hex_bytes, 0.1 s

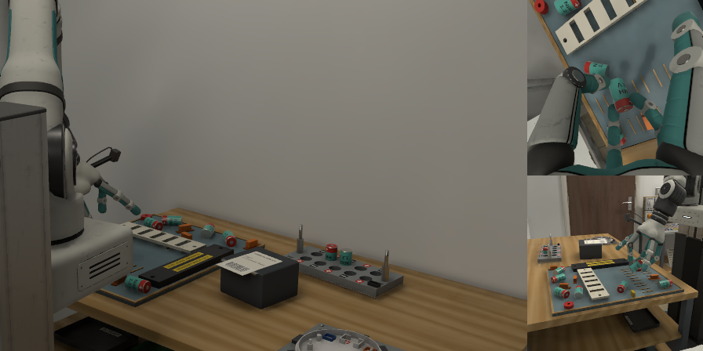R -355 545 1656, 30 88 37, -43 47 -77, 39, tips 0 -24 145, 97 -32 141, 19 22 146, -19 22 146, -97 -32 141. Base. Camera 644, 1 26 97, 100 -4 0

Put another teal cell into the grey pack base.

8007F27E1800800800D90800800800800800800800800800800800800800800800800800800
